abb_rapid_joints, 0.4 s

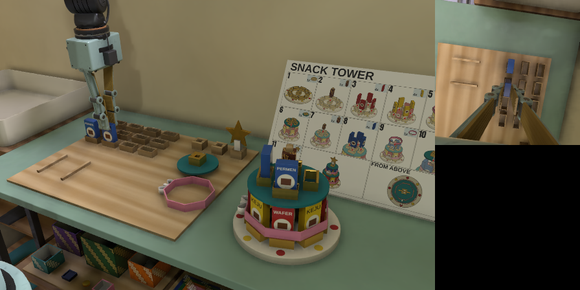R joints -22 30 115 0 35 112, 650 246 90, 0 0 -100, 100 0 0, 21. Torso joints 19. Camera -140 -580 551, 77 45 -45, 49 -87 -4
MoveAbsJ [-21.6,29.7,115.5,0.0,34.7,111.6], vmax, fine, tool0;
g_MoveTo 20.8;
Set_torso [18.6];

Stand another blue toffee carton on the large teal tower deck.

MoveAbsJ [-21.6,29.1,115.3,0.0,35.4,111.6], vmax, fine, tool0;
g_MoveTo 12.8;
